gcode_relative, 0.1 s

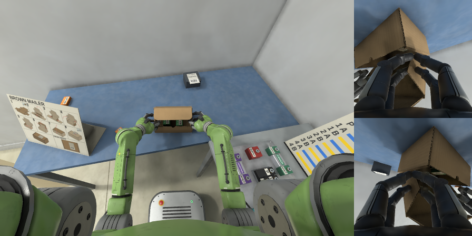R 541 -111 114, 74 36 -57, -55 81 -21, 0, tips 19 -7 144, 18 5 144, -18 8 146, -18 -11 147. L 538 113 112, 75 -34 -57, 53 82 21, 0, tips 18 8 144, 18 -6 144, -18 -10 147, -18 11 148. Base. Head -2 56. Camera 102 -2 771, 56 -2 -83, -3 -100 0

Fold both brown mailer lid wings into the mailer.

T1 G91 G1 X0.1 Y-0.4 Z-0.1
T1 M100 (thumb) 0.0 1.0 -0.5
T1 M100 (index) 0.0 -1.1 -1.0
T1 M100 (middle) 0.0 -0.9 -1.1
T1 M100 (ring) 0.0 1.2 -1.1
T2 G91 G1 X0.1 Y-0.4 Z0.0 A0.0 B0.0 C0.0 S16.8
T2 M100 (thumb) 0.0 7.4 1.3
T2 M100 (index) 0.0 -8.1 1.0
T2 M100 (middle) 0.0 -8.5 1.2
T2 M100 (ring) 0.0 9.5 1.5
